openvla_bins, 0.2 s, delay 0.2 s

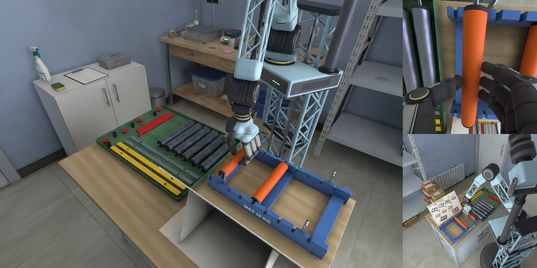R 149 78 908, 5 77 64, 76 39 -53, 28, tips 0 -24 174, 30 28 178, 0 27 178, -30 27 178. Base. Camera 715, 0 -80 -60

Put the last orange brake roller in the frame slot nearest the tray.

127 134 132 126 127 129 22 128 128 128 128 128 128 128 128 128 128 128 128 128 128 128
